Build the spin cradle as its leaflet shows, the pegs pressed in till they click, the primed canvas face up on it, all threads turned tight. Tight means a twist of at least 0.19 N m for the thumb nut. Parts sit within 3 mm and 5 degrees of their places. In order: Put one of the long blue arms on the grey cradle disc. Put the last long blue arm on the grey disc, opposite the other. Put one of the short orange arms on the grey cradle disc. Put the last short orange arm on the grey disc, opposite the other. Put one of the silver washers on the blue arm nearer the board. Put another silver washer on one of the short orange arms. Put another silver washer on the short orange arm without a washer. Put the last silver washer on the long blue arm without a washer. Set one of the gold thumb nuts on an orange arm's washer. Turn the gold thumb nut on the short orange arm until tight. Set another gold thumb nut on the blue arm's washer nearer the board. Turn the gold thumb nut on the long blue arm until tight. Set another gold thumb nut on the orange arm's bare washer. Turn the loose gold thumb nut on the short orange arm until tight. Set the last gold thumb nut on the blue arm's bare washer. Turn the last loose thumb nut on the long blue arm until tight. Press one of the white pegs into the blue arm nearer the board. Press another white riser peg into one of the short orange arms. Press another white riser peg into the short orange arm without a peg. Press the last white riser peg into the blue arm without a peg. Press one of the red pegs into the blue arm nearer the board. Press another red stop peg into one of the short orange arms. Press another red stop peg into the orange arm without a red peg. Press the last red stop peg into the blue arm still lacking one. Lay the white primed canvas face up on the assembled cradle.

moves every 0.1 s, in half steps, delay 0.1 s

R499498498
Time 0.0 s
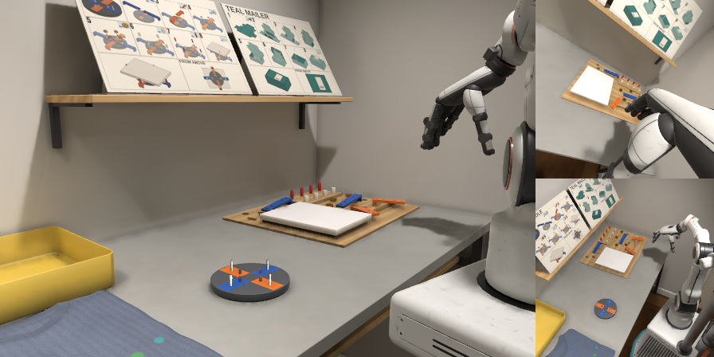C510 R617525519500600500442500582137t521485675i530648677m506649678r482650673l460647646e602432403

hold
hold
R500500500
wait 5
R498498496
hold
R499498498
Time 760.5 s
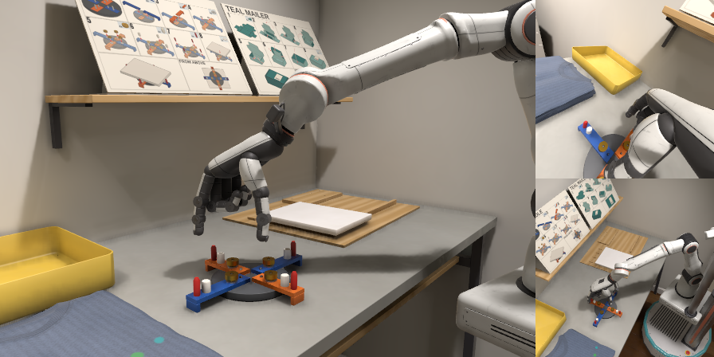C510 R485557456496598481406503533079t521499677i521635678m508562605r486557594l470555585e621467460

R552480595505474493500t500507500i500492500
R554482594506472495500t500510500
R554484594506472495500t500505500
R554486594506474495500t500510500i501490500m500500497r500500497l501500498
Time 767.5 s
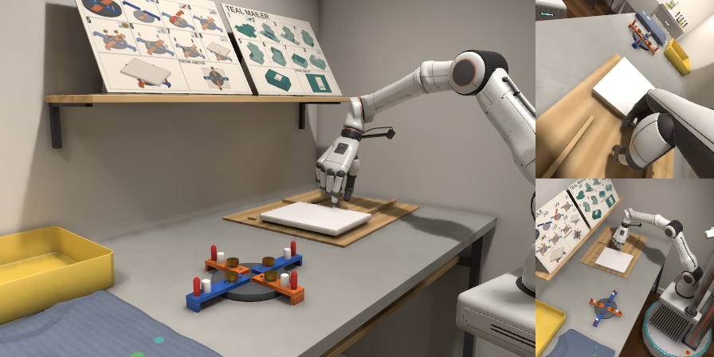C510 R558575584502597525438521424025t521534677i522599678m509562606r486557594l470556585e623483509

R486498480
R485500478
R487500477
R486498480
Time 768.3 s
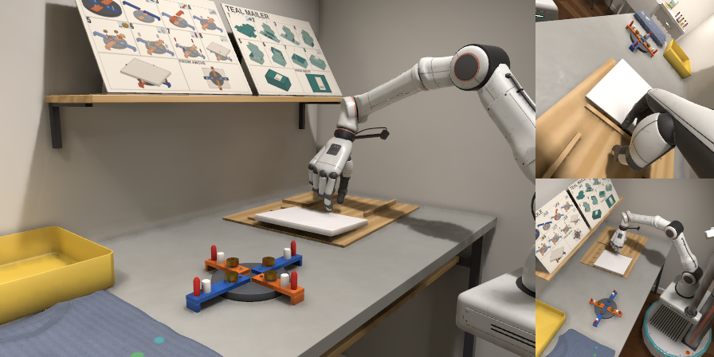C510 R551575576502597525438521424024t521534677i522596677m509561606r486557594l470556585e621481505

R486504480i499504501
R486504480i499505501
R486502480i499507502
R488502479
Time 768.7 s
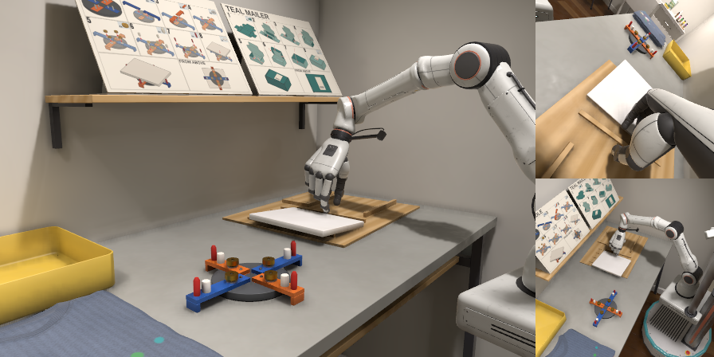C510 R548575572502597525438520424023t521534677i522595677m509561606r486557594l470556585e621480503

R491504482i498508502
Ri498508501
Ri498510501
hold
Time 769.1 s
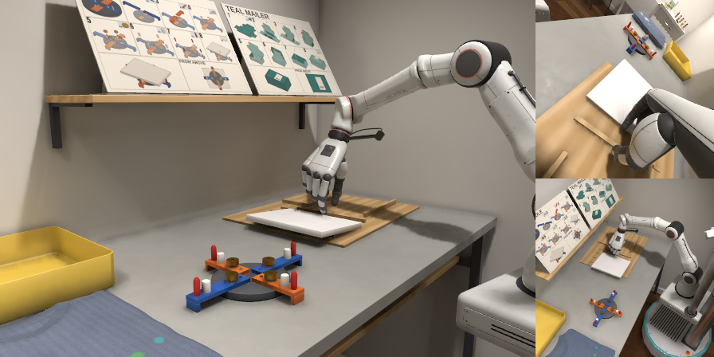C510 R546575569502597524438520424023t521534677i521595678m509561606r486557594l470556585e620479502

Ri499511501
R502496499i499511502
R503484501i499512502
R501462497504500498500i499508501
R499440489506498495500i500501500
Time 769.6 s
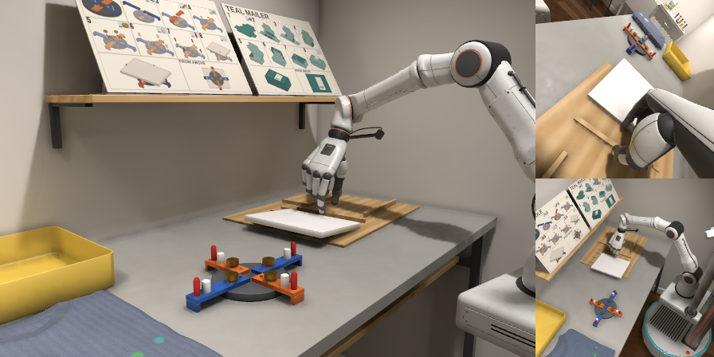C510 R546573570502597524438521424029t521534677i521607679m509562606r486557594l470556585e621478501

R483436464512494488500i501494499
R463448431519492480500i501492499
R448464405525490474500i500494499
R443476394527488474500
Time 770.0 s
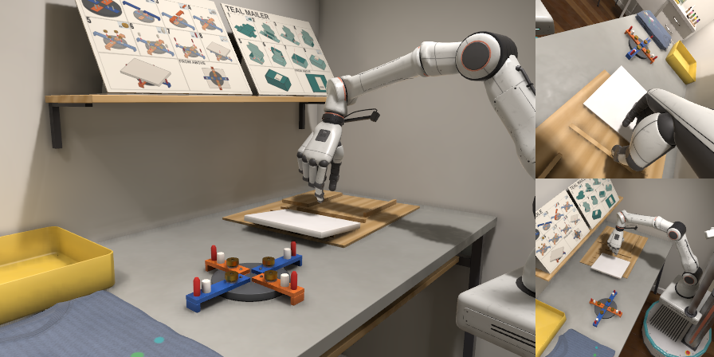C510 R541561560511593536445536425026t521534677i522601679m509561606r486557594l470556585e618474490

R442486393528488475500
R443496394529488477500
R445504393529486477500
R445514393530486479500
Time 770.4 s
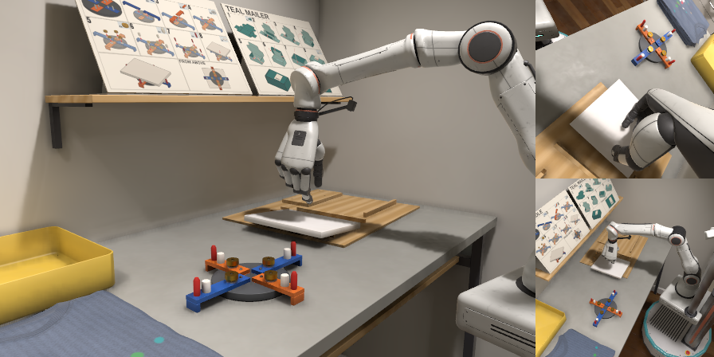C510 R528558538524579556461561431026t521534677i521600678m509561606r486557594l470556585e611474478

R445522395531488481500
R449526398531488481500
R459538420526490485500
R476552454520492491500
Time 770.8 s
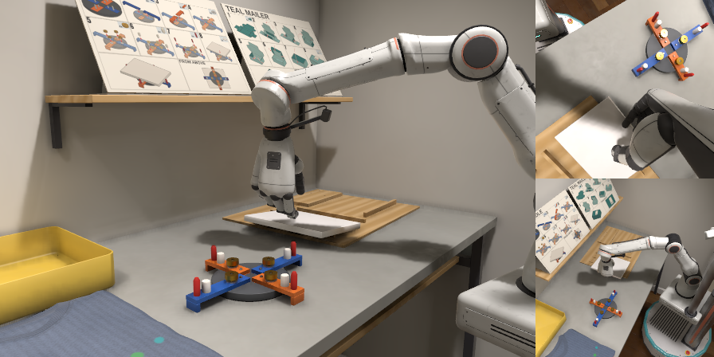C510 R517562518529562573476579443026t521534677i521600678m509561606r486557594l470556585e601478470

R490552485511494495500
R501540502
R503520507
hold
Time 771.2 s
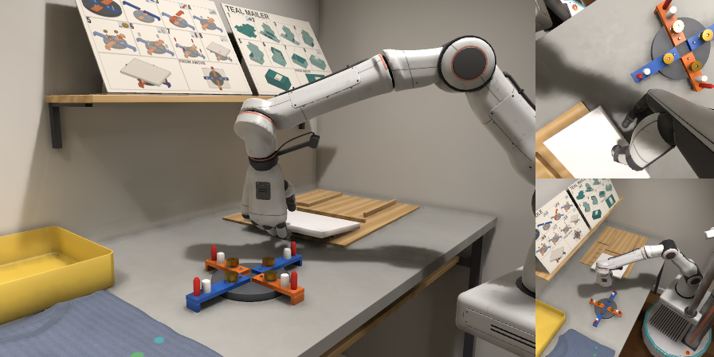C510 R514572513529552580483586451026t521534677i521600678m509561606r486557594l470556585e595482466

hold
hold
hold
R504498500
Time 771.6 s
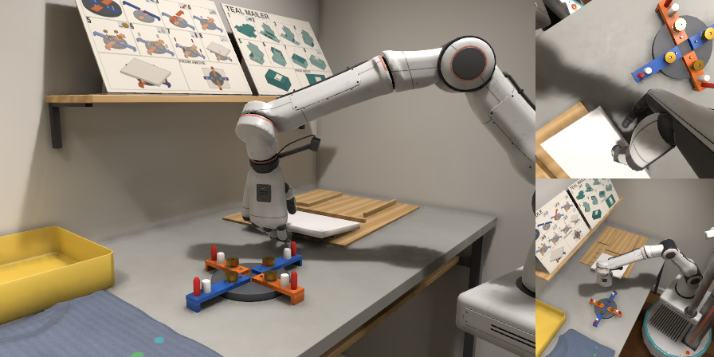C510 R514573513528553580482585450026t521534677i521600678m509561606r486557594l470556585e595482466

hold
R504498500
R503498501
hold
hold
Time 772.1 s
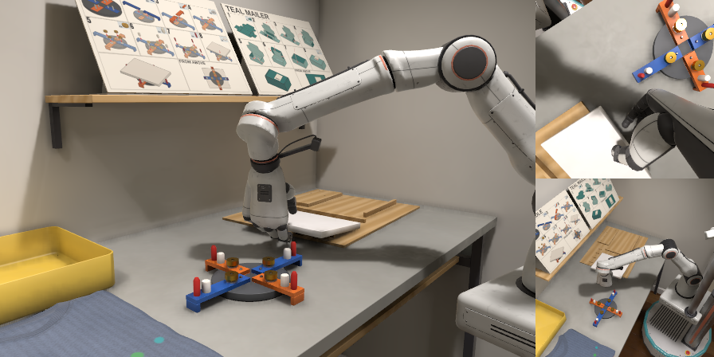C510 R514573514528553580482585450026t521534677i521600678m509561606r486557594l470556585e595482466

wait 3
R501506506
R500514513500502500500
R501514517
R502508519
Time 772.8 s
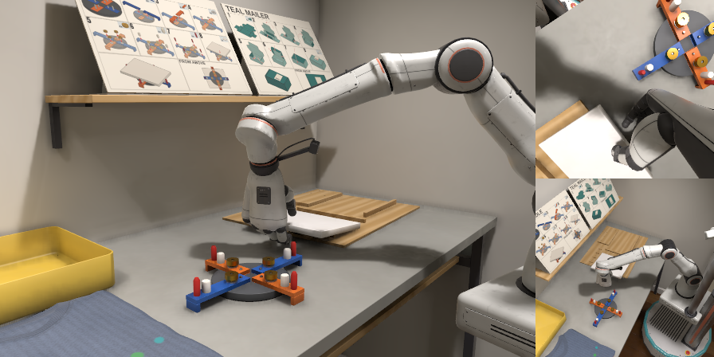C510 R514575516529553580482585451026t521534677i521600678m509561606r486557594l470556585e594483467

R506504517
R508502516
R508498516
R507496514
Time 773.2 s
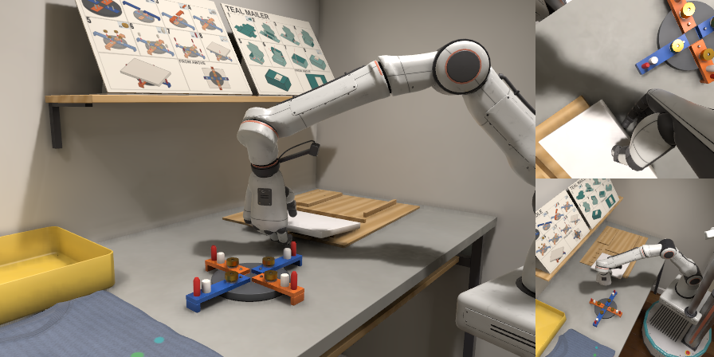C510 R515576520529553580482585451026t521534677i521600678m509561606r486557594l470556585e594483469

R506498508
hold
hold
Rt500503500i500496500
Rt500505500i500494500
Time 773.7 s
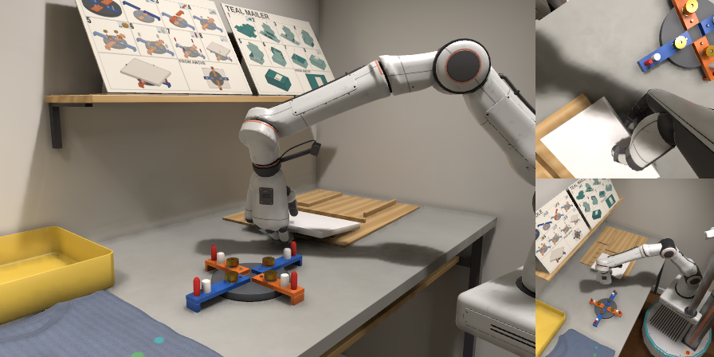C510 R515576521529553580482585450026t521534677i521600678m509561606r486557594l470556585e594483469

Rt500505500i500494500
Rt500505500i500494500
Rt500505500i500494500
Rt500505500i500494500
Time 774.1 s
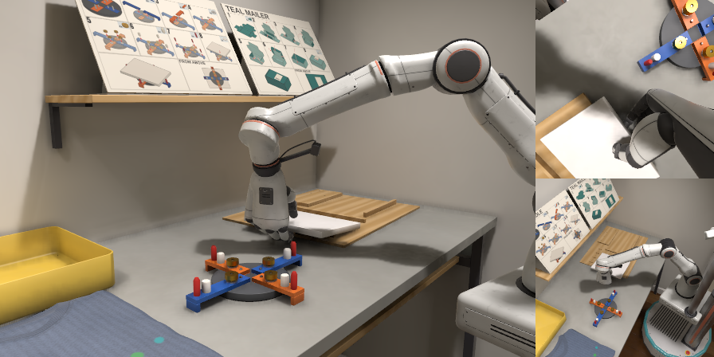C510 R515576521529553580482585451017t522539677i522594678m509561606r486557594l470556585e594483469

Rt500505500i500499500
Rt500505500
Rt499505500
Rt499505500
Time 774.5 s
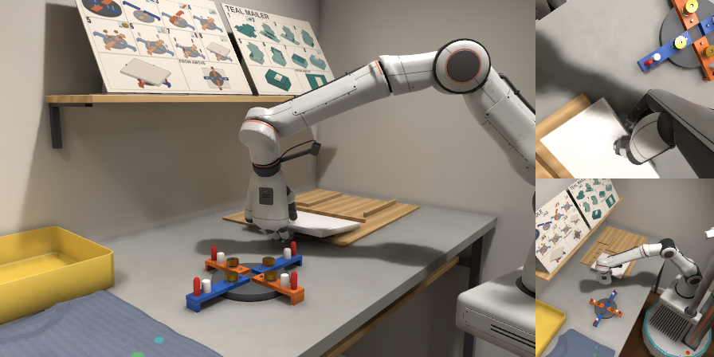C510 R515576521529553580482585451009t522547677i522591679m509562606r486557594l470556585e594483469

Rt500505500
Rt500505499
Rt500505499
Rt500504500
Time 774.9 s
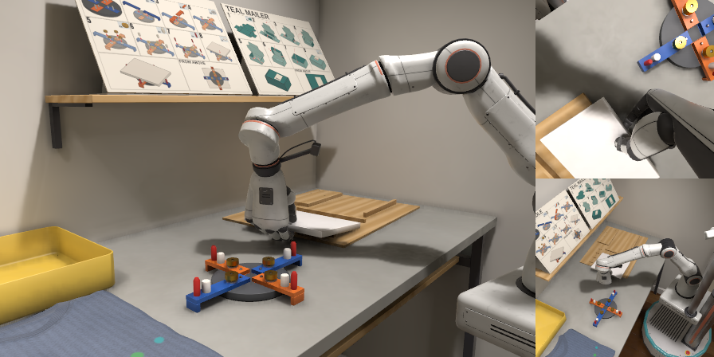C510 R515576521529553580482585451003t521553676i522591679m509562606r486557594l470556585e594483469

Rt500499500i500496499
Rt501513495i502480494m500500497r500500498l500500498
Rt503529487i505465487m500499495r500500496l501500496
Rt505541480i508458481r500500496l501501496
Rm500500495r500500496l501501496
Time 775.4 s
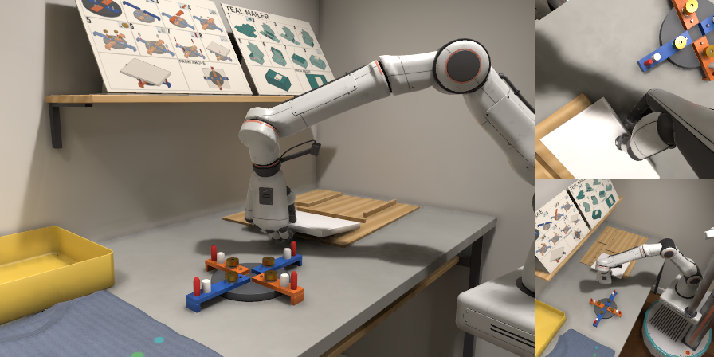C510 R515576521529553580482585451000t521554676i522588678m509562603r486557592l470556583e594483469

Rm500500495r500500496l501501496
Rm500500496r500500496
Rm500500496r500501496l500501497
Rm500500496r500501496l500501497
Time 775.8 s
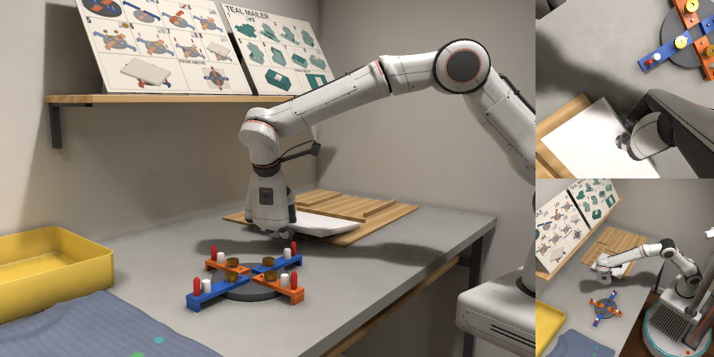C510 R515576521529552580482585451000t522555675i522588678m509561597r486557586l470557578e594483469

R502494499m500500496r499501496l500501497
R502482499m500500496r499501497l500501497
R502470499
R502460499502500499500m500501497r500502498
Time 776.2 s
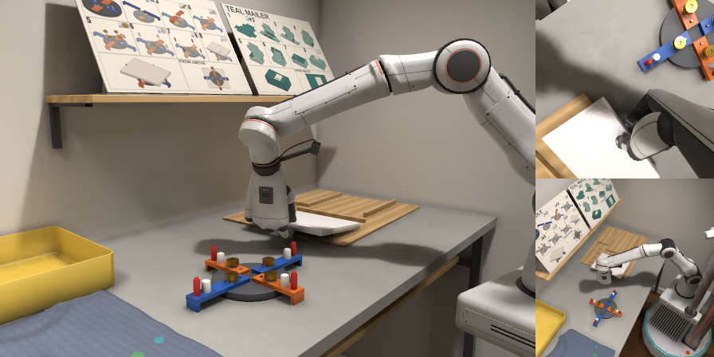C510 R515574521529552580482585451000t522555675i522587678m509562592r486558581l469559573e595483469

R503454501505500497500
R502446499513500494500m500502498r500502499l500501499
R501440497523500491500
R500438491526498490500
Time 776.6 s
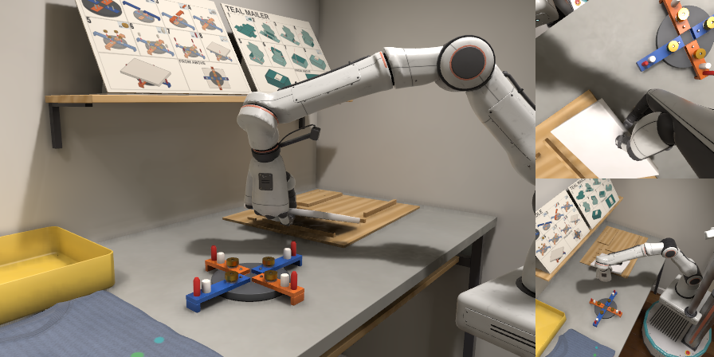C510 R515565521530548582484588455000t522555676i522585677m509563589r486560580l469559572e596482468

R502436486529496491500t505541480i507463483r499501499
R505442469525486492500
R507448450520474495500
R511458430513464498500
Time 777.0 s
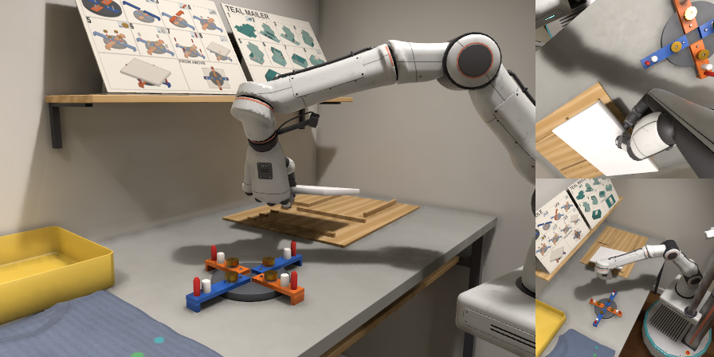C510 R515551518528531591491595471000t522555676i523585677m509564589r485561579l469560572e597480463

R512466419507456501500
R514472413503452501500
R514476413501452502500
R514480413498452501500
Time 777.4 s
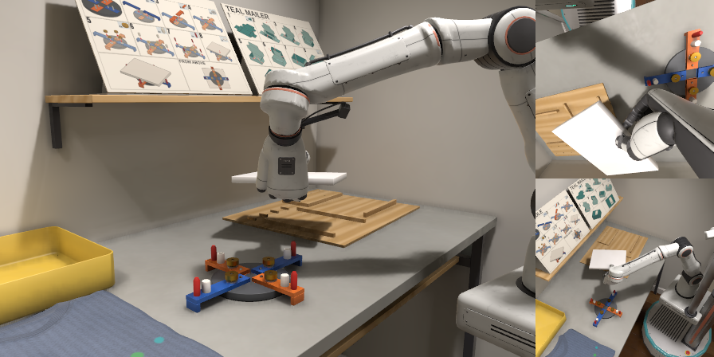C510 R515543502497524597499597476000t521555676i523585677m509564589r485561579l469560572e612471455

R512484414498452501500
R511490417499452503500
R511496417498452501500
R512500419498452501500
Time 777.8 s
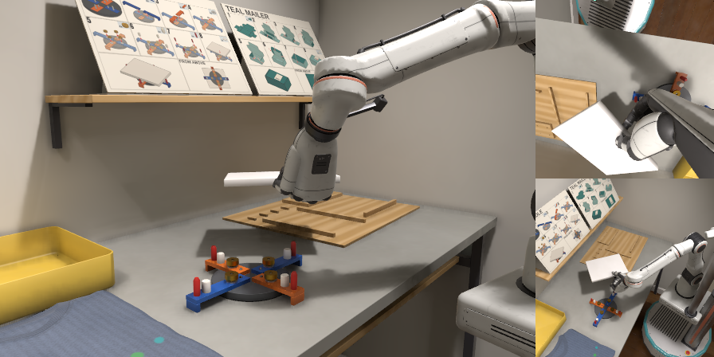C510 R515540479457524587508597477000t521555676i523585677m509564589r485561579l469560572e634463453

R510506420498450501500
R510512420498450501500
R508514423496450502500
R507514426496452502500
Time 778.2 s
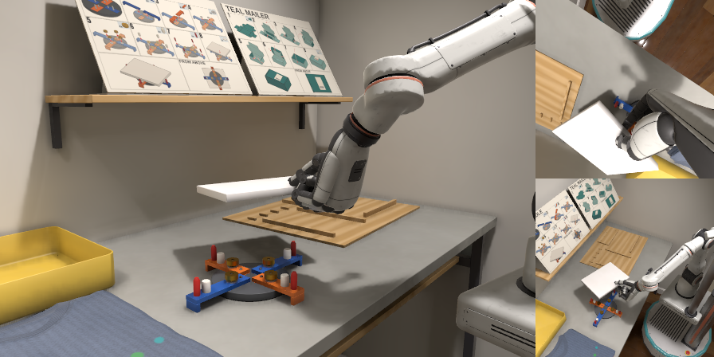C510 R516542460427524565515597481000t521555676i523585677m509564589r485561579l469560572e647461456

R507514430498456501500
R505512445498464501500
R501506466498476501500
R499502485497486499500
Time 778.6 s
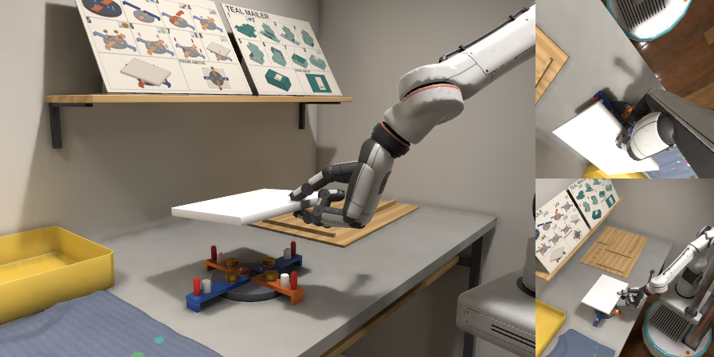C510 R516545445412523542519597485000t521555676i523585677m509564589r485561579l469560572e652461458

R500500496
hold
hold
R501498502501500502500t506541480
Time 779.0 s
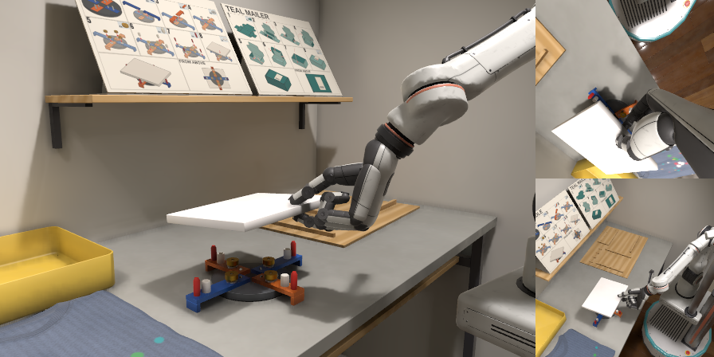C510 R516545443410524536520597485000t521555676i523585677m509564589r485561579l469560572e653461459

hold
hold
hold
hold
hold
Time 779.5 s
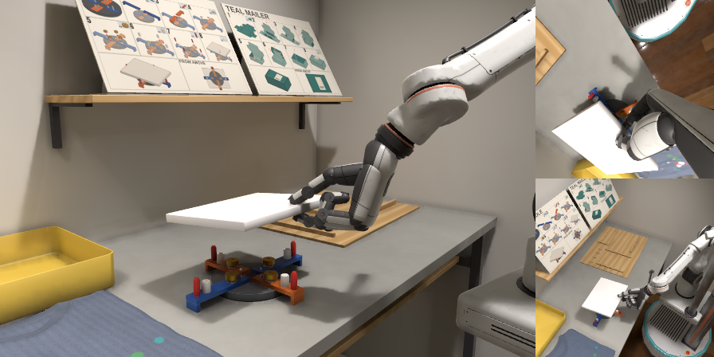C510 R516545443410524537520597486000t521555676i523585677m509564589r485561579l469560572e653461459

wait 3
Rt506542479i506464484
R500498504
hold
R501498502
